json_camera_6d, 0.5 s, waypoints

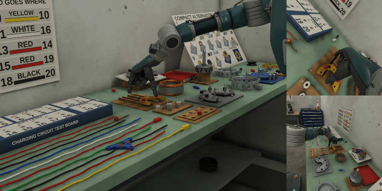R -2 -17 1270, 4 96 26, -90 -7 42, 60, tips 15 -4 125, 19 100 126, 5 43 86, -10 40 66, -21 39 59. Base. Camera 368, -4 -96 -27
{"arm": {"position": [-0.002, -0.017, 1.270], "rotation": [-0.427, 0.254, -0.868, -0.903, -0.073, 0.423], "gripper": 0.060, "thumb": [0.015, -0.004, 0.125], "index": [0.019, 0.100, 0.126], "middle": [0.005, 0.043, 0.086], "ring": [-0.010, 0.040, 0.066], "little": [-0.021, 0.039, 0.059]}, "base": [0.000, 0.000, 0.000]}

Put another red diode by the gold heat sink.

{"arm": {"position": [-0.002, -0.017, 1.269], "rotation": [-0.427, 0.254, -0.868, -0.903, -0.073, 0.423], "gripper": 0.072, "thumb": [0.015, -0.013, 0.123], "index": [0.015, 0.105, 0.124], "middle": [0.006, 0.044, 0.075], "ring": [-0.010, 0.040, 0.066], "little": [-0.021, 0.039, 0.059]}, "base": [0.000, 0.000, 0.000]}
